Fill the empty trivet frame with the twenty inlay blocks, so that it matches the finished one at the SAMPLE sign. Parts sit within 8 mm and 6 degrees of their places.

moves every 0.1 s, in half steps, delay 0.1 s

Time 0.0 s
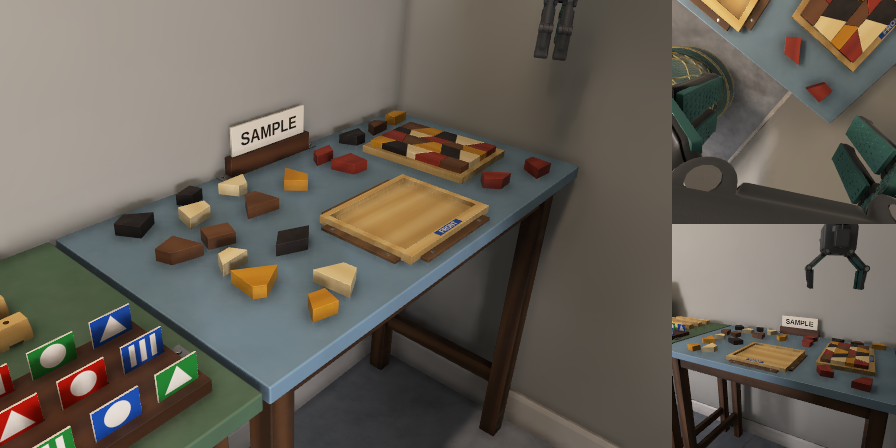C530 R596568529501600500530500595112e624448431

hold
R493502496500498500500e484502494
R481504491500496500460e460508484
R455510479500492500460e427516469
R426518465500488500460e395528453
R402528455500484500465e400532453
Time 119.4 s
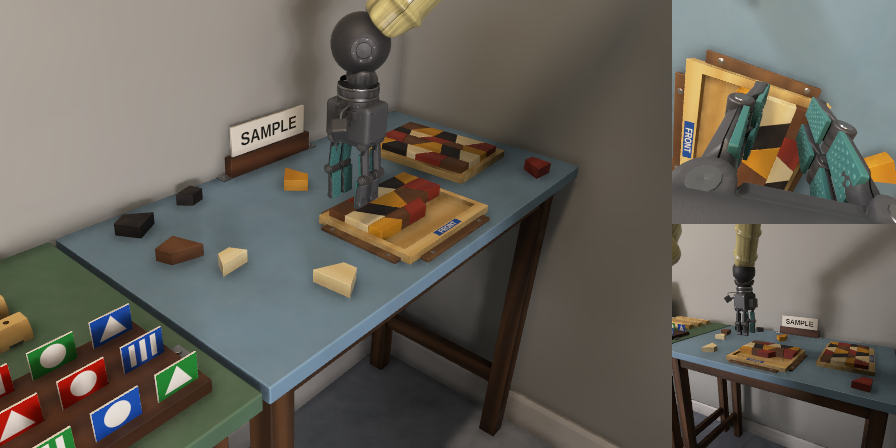C530 R509614478501600501420500560040e598474481

R395502436
R395506436500496500500
R397510438500496500500e421542470
R403518442499494502500e425546471
R413522450e433544469
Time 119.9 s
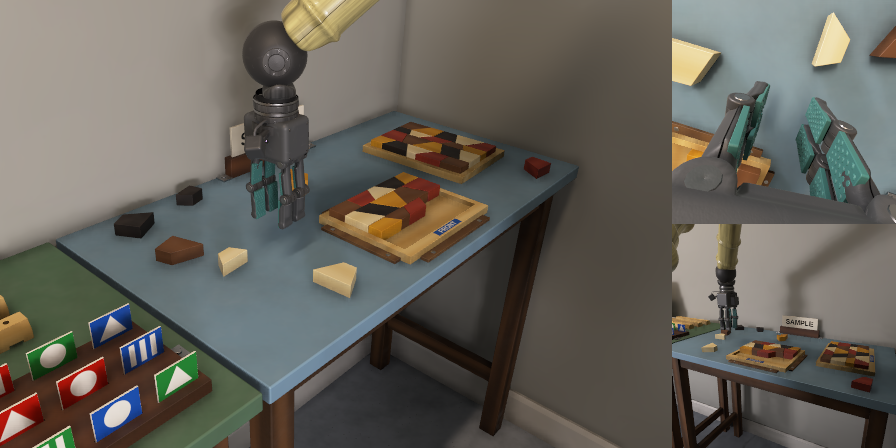C530 R480616461502600501418501557040e576483471

R430520459501498502500e445538474
R450514468501498502500e461528480
R470510483e478516488
R488504493
R496500499
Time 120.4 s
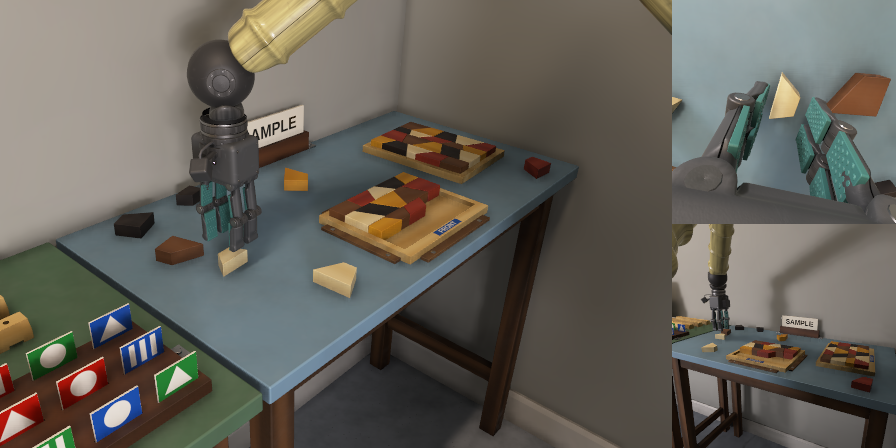C530 R465621453501600501416501555040e562492465

hold
R500500500
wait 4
R501500502
hold
hold
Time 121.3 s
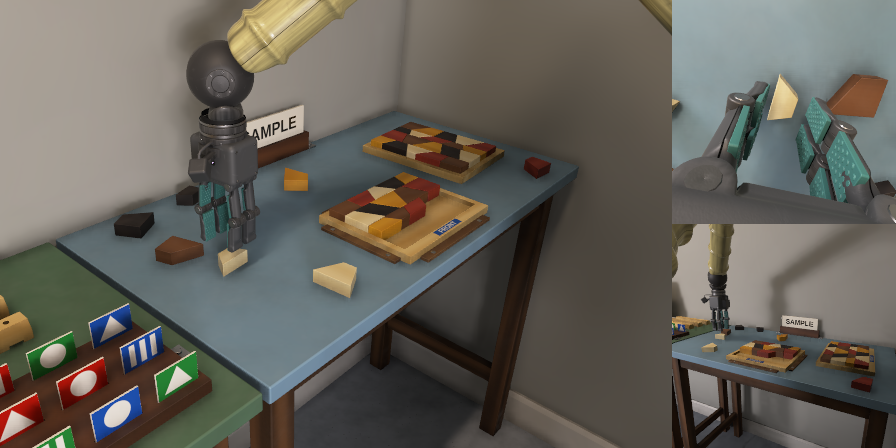C530 R465621453501600501416500555040e562492465

hold
R500510500
R500520500
R500526500
R501526498
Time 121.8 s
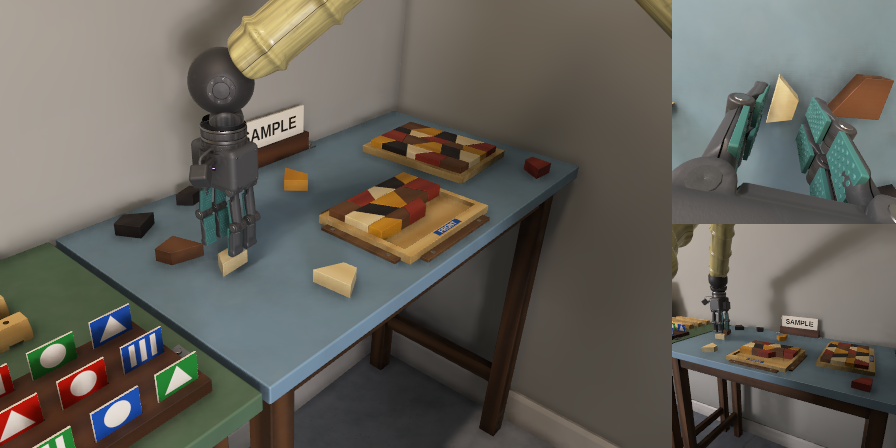C530 R465624454501600501416500555040e561493465

R501520498
R500514500
R500508500
R500504500
hold
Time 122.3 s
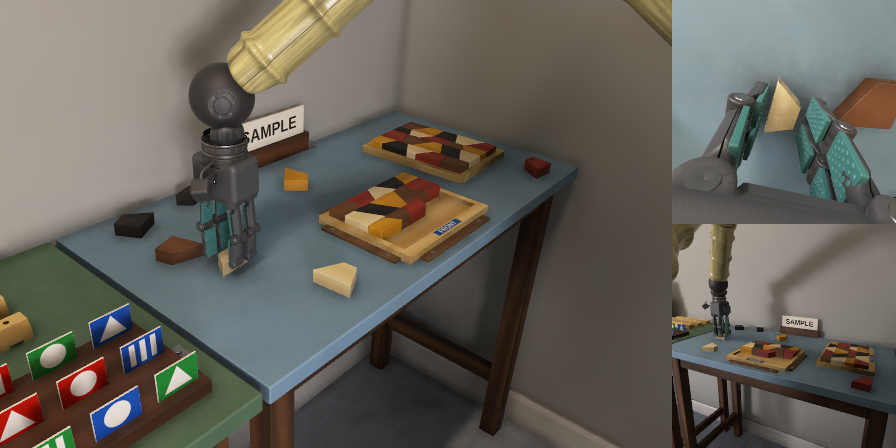C530 R465628454501600501416500555040e559496465

R501500498500500500480
hold
R500500500
hold
hold
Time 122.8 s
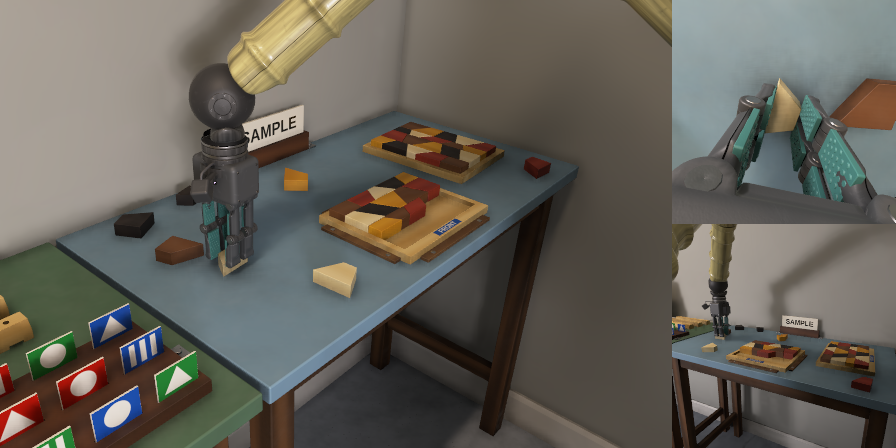C530 R465628453501600501416500555027e559496465

hold
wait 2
R499488498
R502474499
R512456507
R530446519
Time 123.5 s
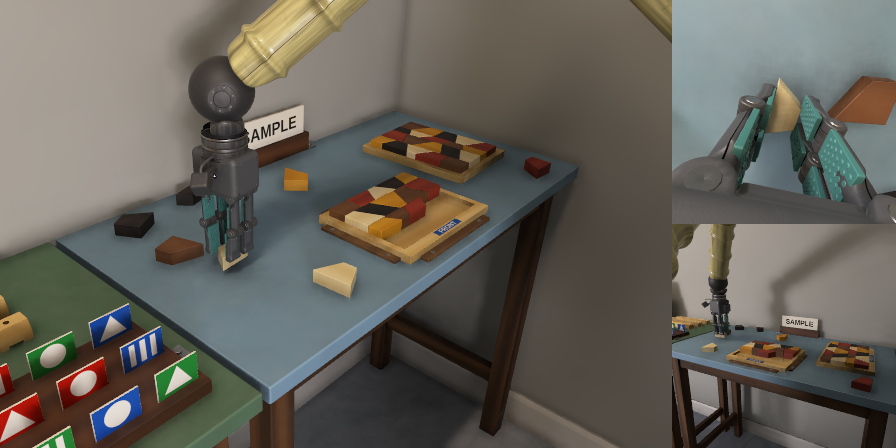C530 R466625454501600501416500555027e560494465

R561452539500502500500
R587468557500504500500
R604484568499504498500
R611494570499504498500
R614498574499506498500
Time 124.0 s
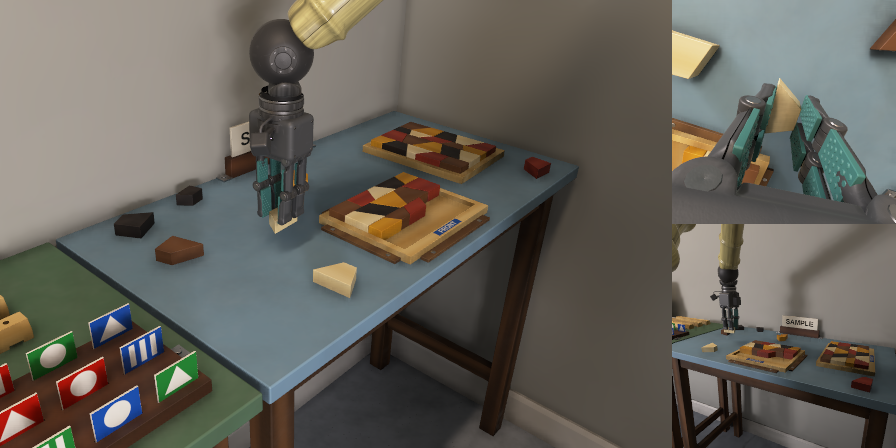C530 R487616467500600500418500557027e577482473

R617500575
R617500575501504498500
R614502574501506498500e591478543
R614504574
R615508576501504498500
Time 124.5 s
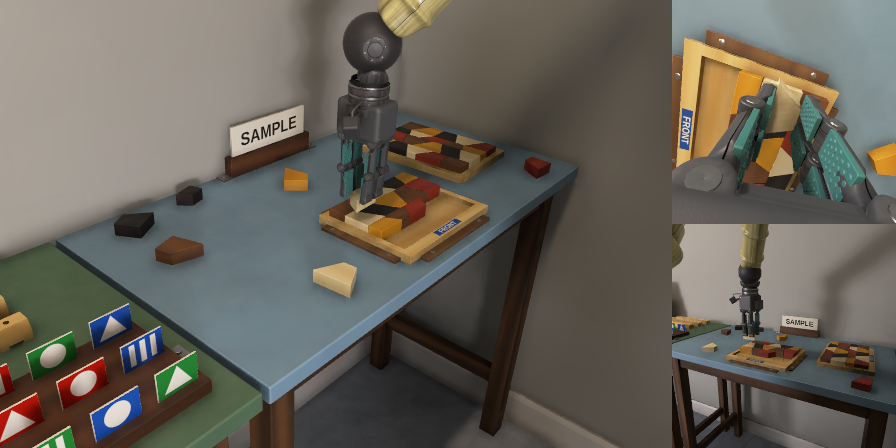C530 R518616486500600500421500561027e602475485

R607510572501504498500
R599510564502504499500
R579510551502504499500
R556508536
R531506522
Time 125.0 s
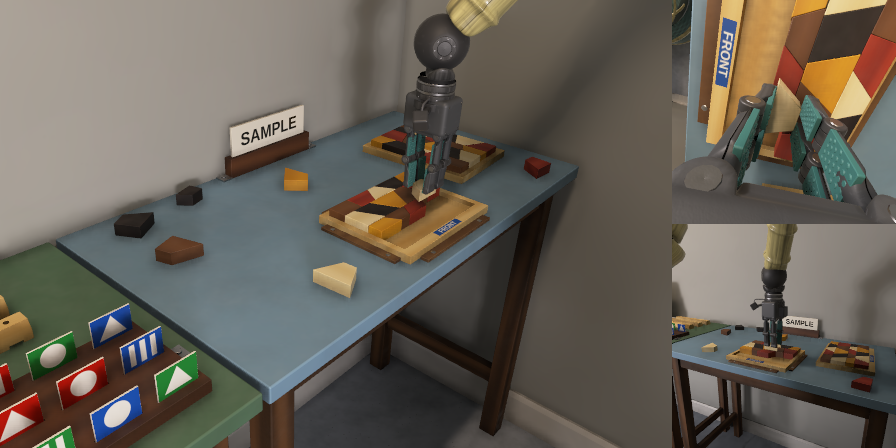C530 R544618502499600500423500564027e625472494

R515502510
R505500503
hold
R500500500
hold
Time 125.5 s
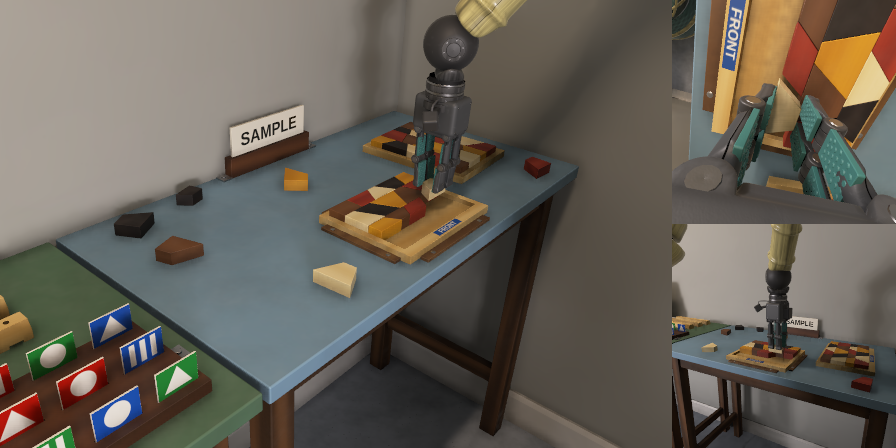C530 R548619504500600501423500564027e628472494

hold
R500502500
R500508500500502500500
R500510500
R499510498
R499508498
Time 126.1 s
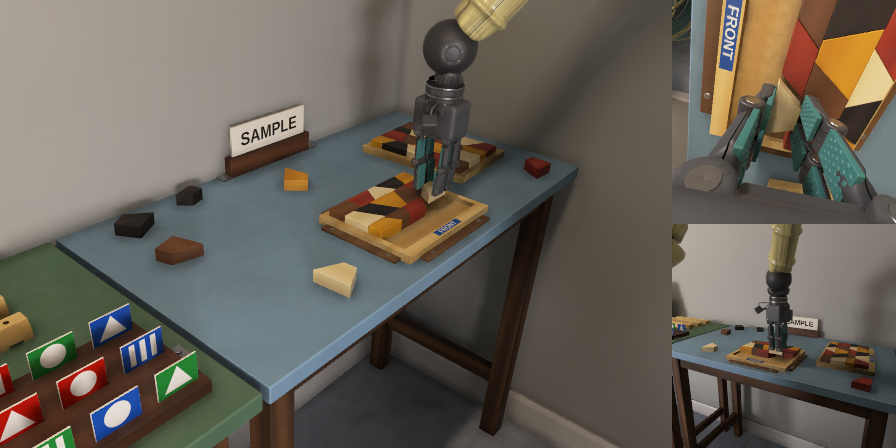C530 R548621504500600500423500564027e627473495

R499508498
R500510500
R500510500
R500508500
R499508498
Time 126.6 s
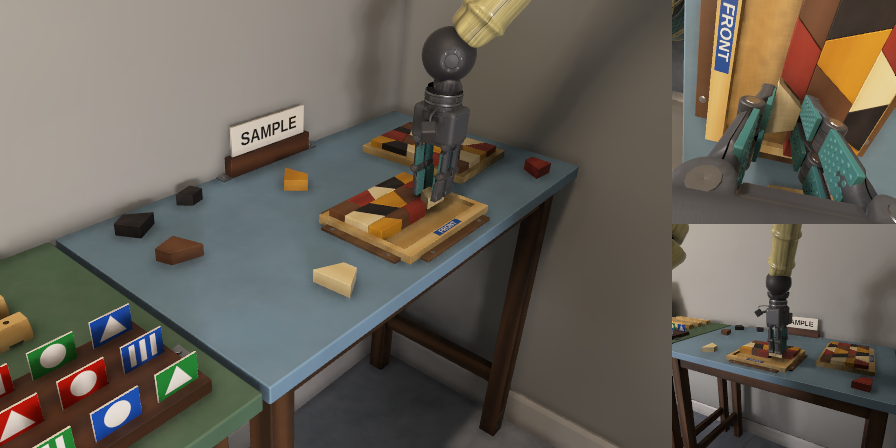C530 R548623504500600500423500564027e624473495

R498506499
R496502499
R496500501
R498500501500500500510
R498500501500500500507
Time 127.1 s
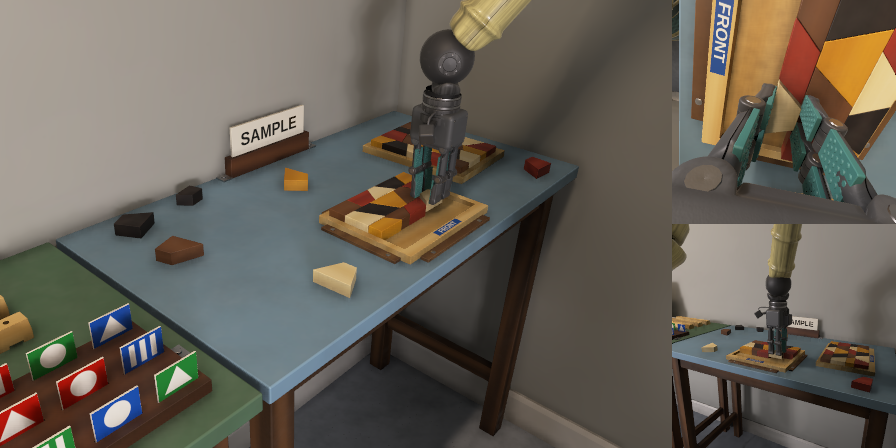C530 R547624504500600500423500564027e623474495

hold
hold
hold
hold
R499488498
R498476499500502500505
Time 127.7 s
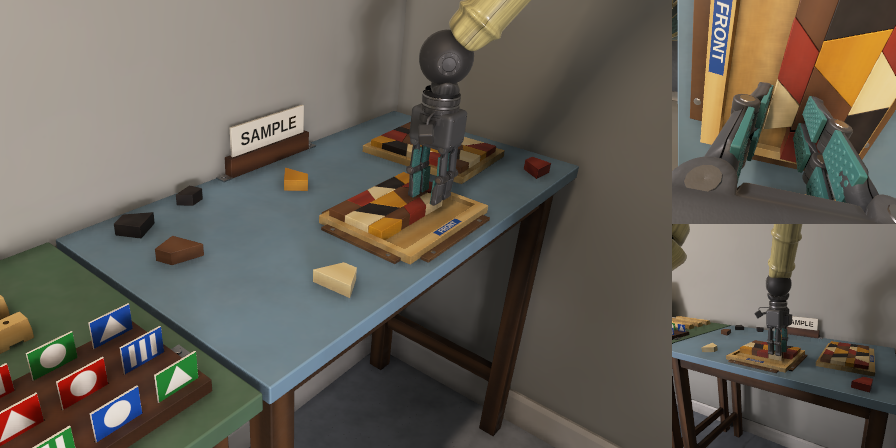C530 R547624505501600500423500564034e623474495

R489460499500508500500
R475452499500518500500
R446458499500540500500e472484468
R420472497500560500500e436490456
R404486498501570502500e408496447
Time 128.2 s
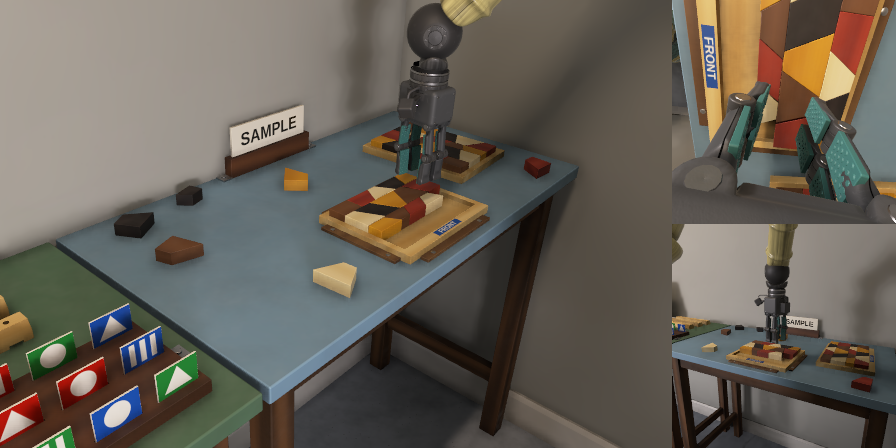C530 R538614505500600500440500580039e623471491

R399494497501576502500e398502441
R398498500501580502500e394508441
R396500500501580502500
R394500499501578502500
R396500498501578504500
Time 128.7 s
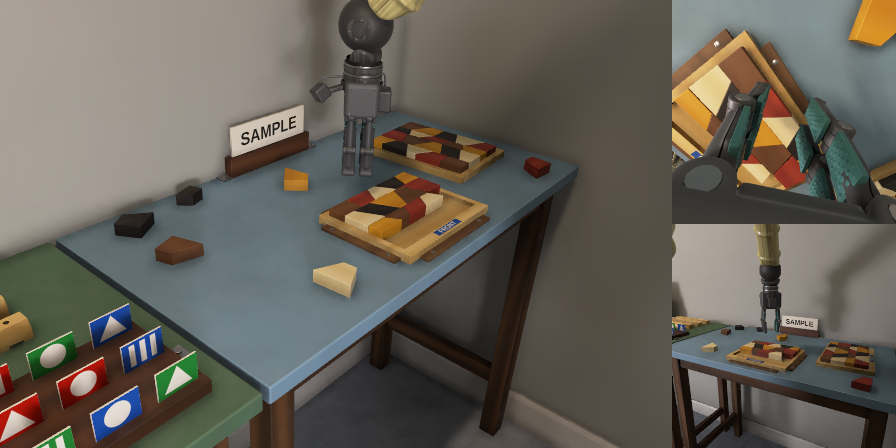C530 R511613505500600501508499600039e595472475

R396500500499580504500
R398500500499580504500
R396500500501578502500
R396500500501578502500
R398500498499578504500
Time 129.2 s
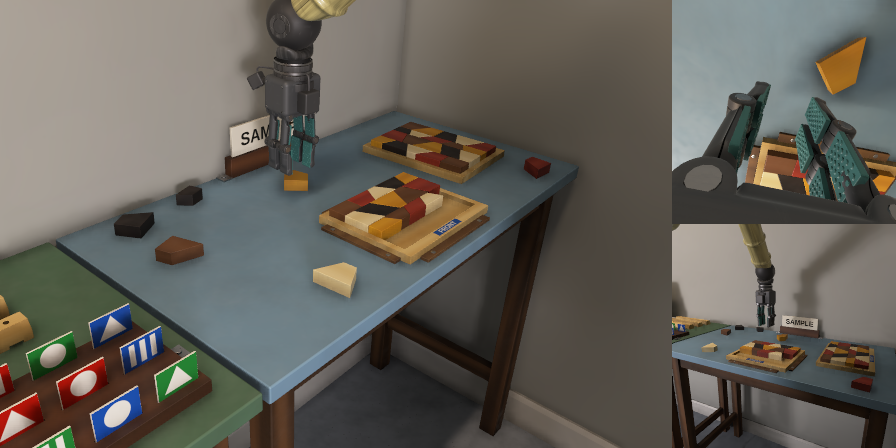C530 R482613506500600502574499567039e569482459

R398502500499578504500
R399508502501578504500
R398516500501578504500
R404522500499574504500
R415526501499566504500
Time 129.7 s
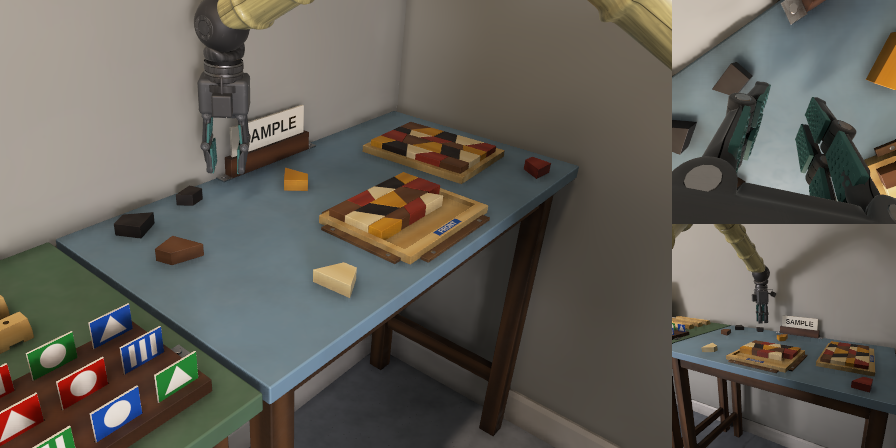C530 R454615506499600503600501499039e547501447

R434526502499552504500
R451520501501538502500
R472510504501522502500
R488506503501510502500
R499502502501504502500
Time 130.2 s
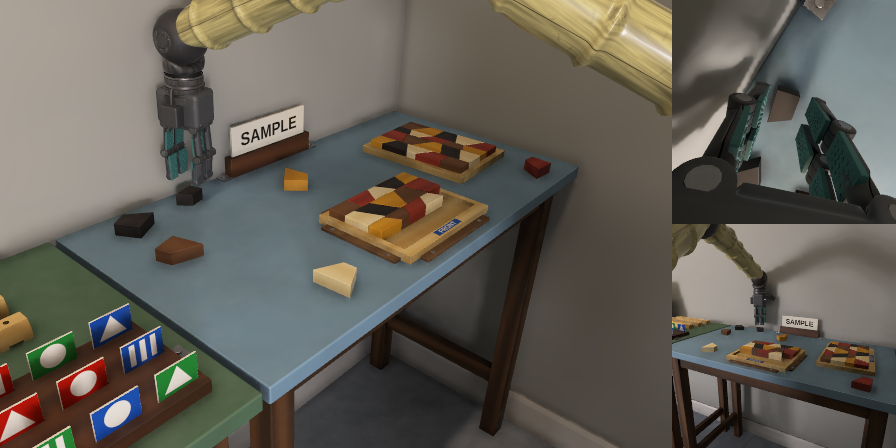C530 R439620506498600503593503462039e536519445

hold
R500498500
hold
R500500500
R502508499
R502518499
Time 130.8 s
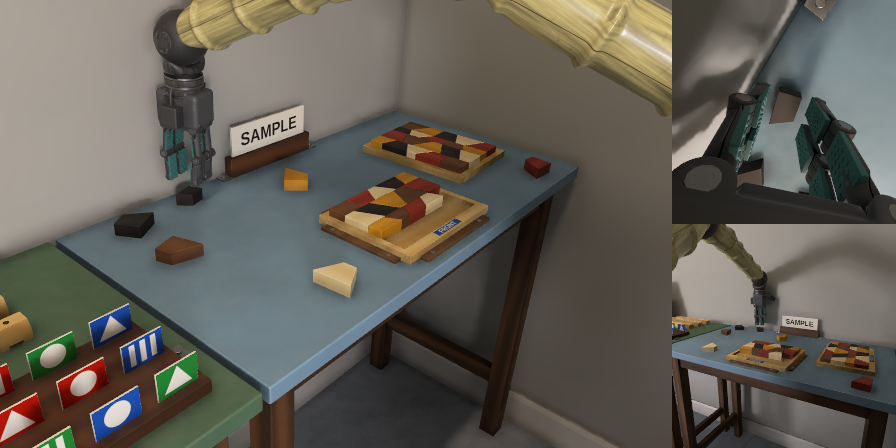C530 R439621506498600503592503461039e536520445

R501524498
R501526498
R501520498
R502514499
R502508499
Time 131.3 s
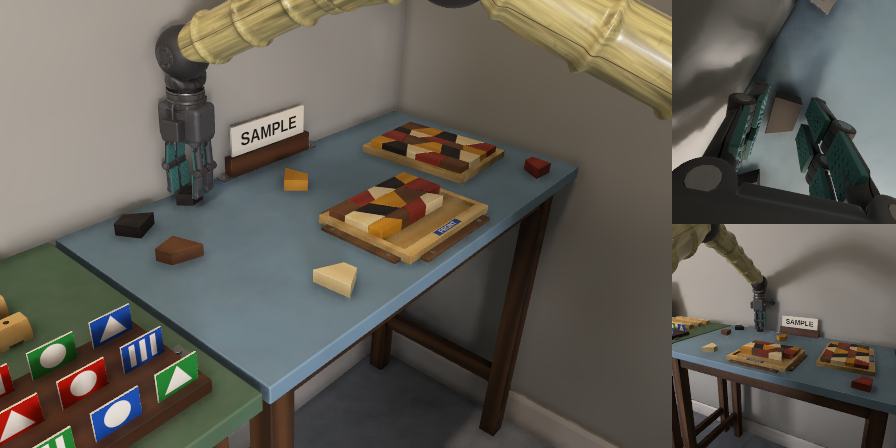C530 R440627506498600503592503461039e535522445

R500504500
hold
hold
R502500499500500500481
hold
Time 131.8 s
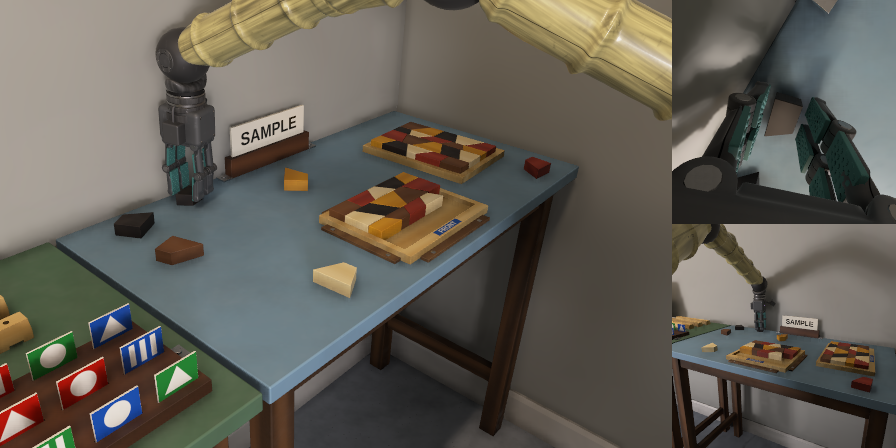C530 R440628506498600503592503462039e535523446

hold
hold
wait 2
R500486500
R502472499
R515456500
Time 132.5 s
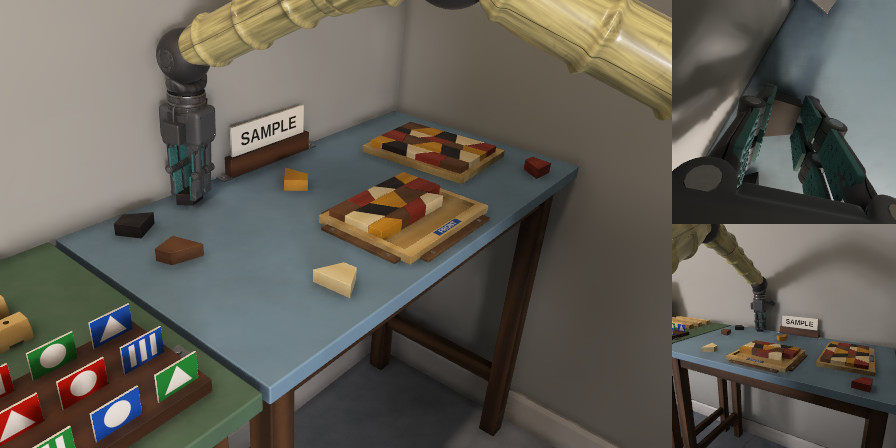C530 R440627506498600503592503462027e535522446

R532446501499502498500
R561450504499506498500
R591464506499508498500
R612482506499508498500
R621492508498508499500
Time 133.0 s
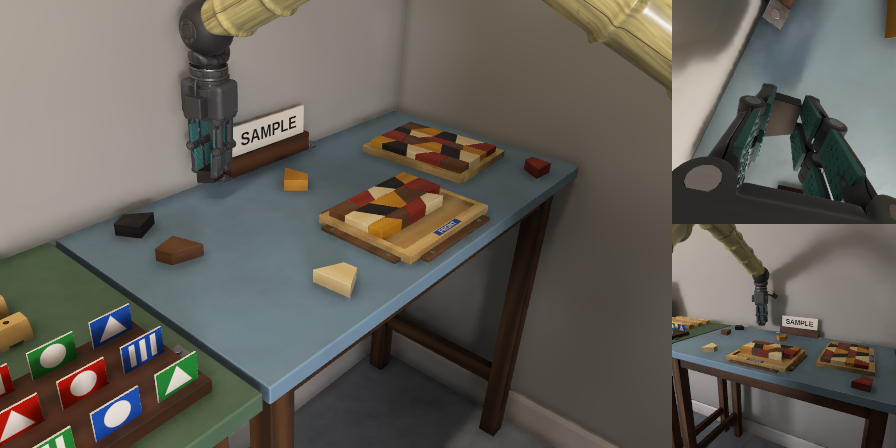C530 R453616507498600503591503458027e542507442

R625498508498510499500
R625500508499510496500
R625500508499510496500
R623500509499510498500
R626500510499510498500
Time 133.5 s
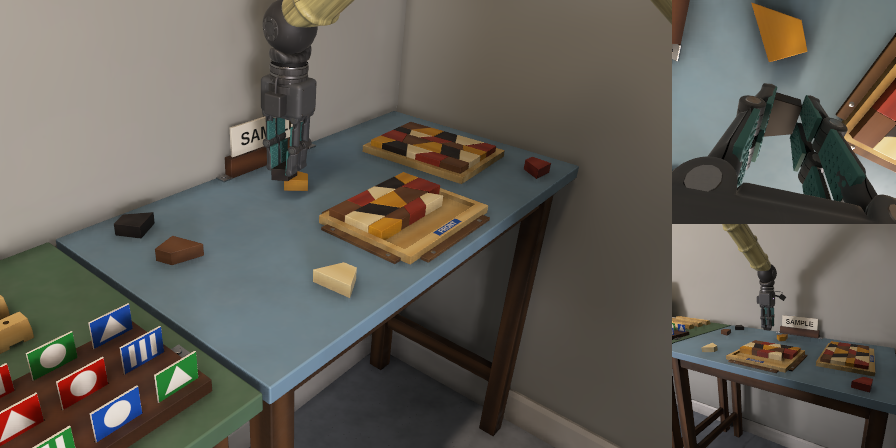C530 R486615509499600502587502450027e557487440

R625500508499510496500
R625500508499508496500
R625500508499508496500
R626504510499510498500
R621508510499510498500
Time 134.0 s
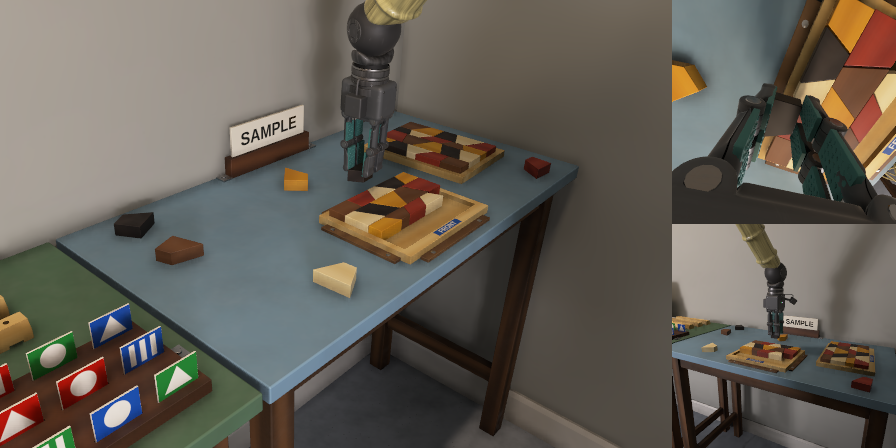C530 R520615510500600502582501443027e572473441

R617512509499510496500
R607512509499508496500
R583512508499506498500
R559510504499504498500
R534506503
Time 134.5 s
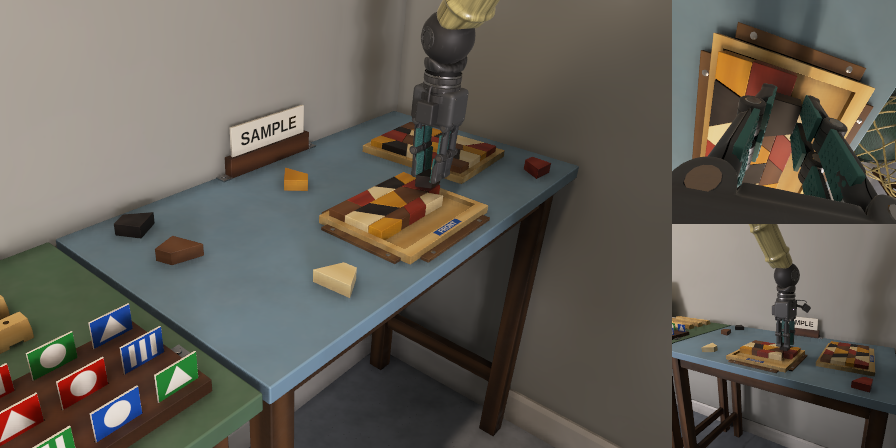C530 R549618512500600500578500437027e585466446

R515502502499502498500
R506500500
hold
hold
hold
R500502500
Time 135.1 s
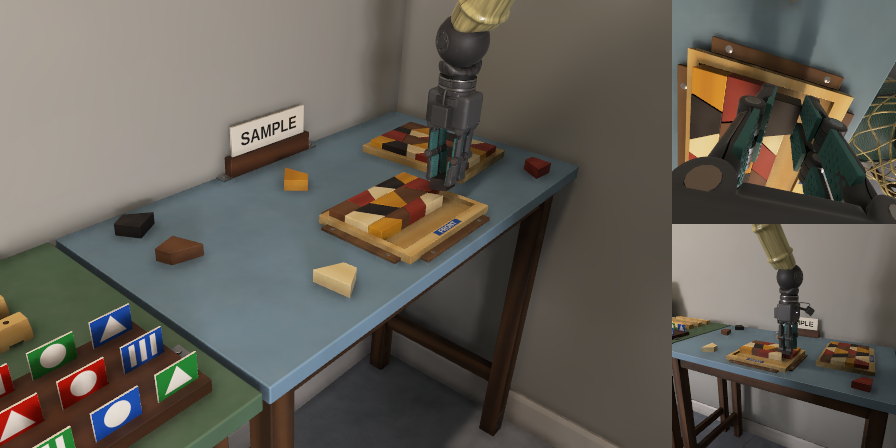C530 R555619512501600500577499436027e586465447

R500506500
R500508500501500502500
R500508500
R500508500
R500510500
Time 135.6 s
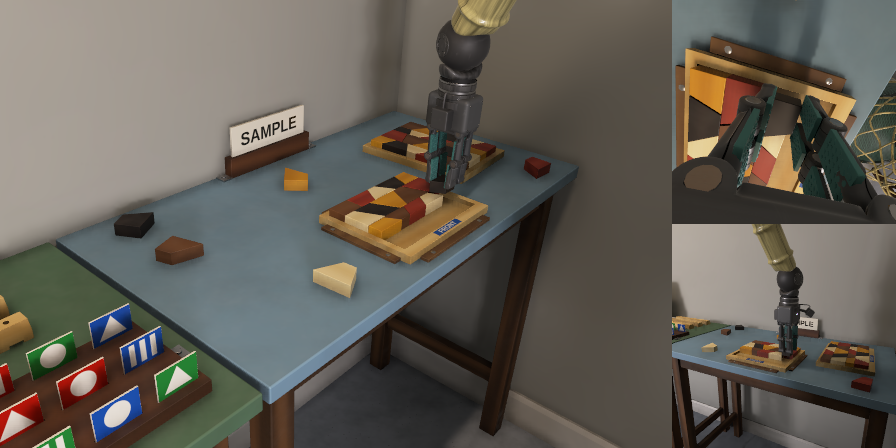C530 R555620512501600500577500436027e586466449

R499510498
R499508498
R500508500
R500510500
R500508500
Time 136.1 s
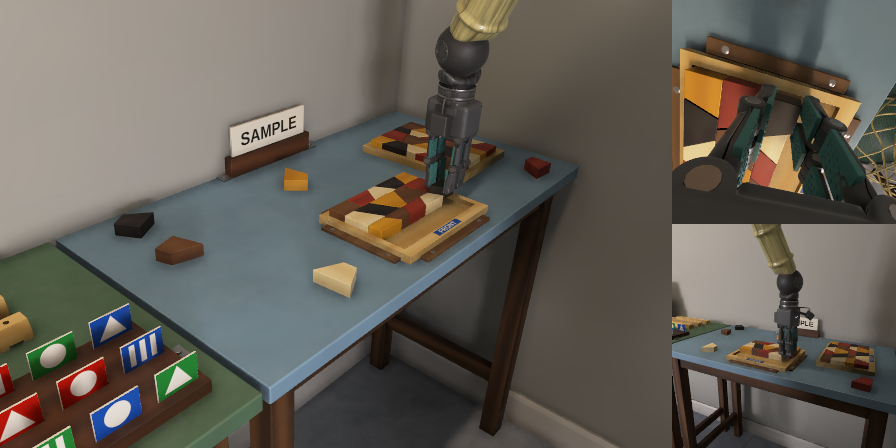C530 R554623512501600500577500436027e585467450

R498504501
hold
R498500501
R498500501500500500510
R498498501500500500507
